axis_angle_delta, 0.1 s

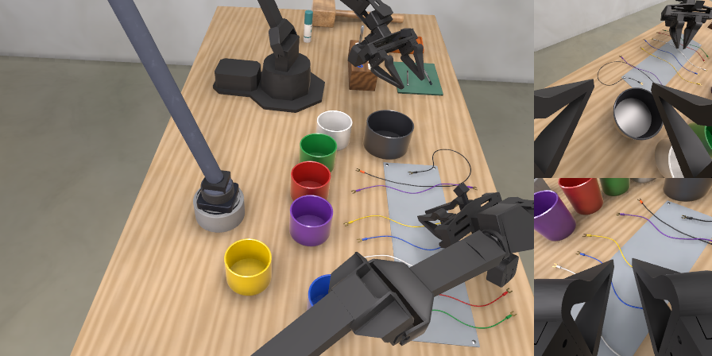R 396 8 63, -60 48 -64, 67 74 -6, 21. L 352 318 158, 59 -58 -57, -67 -74 6, 66. Camera 212 -594 706, -14 70 -70, 98 19 0

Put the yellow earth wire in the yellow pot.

right position: -0.5 0.9 -0.8; rotation: -0.45 -0.88 0.14 3.1; gripper: 2.1
left position: 0.0 0.0 0.0; rotation: 0.71 -0.15 -0.69 0.1
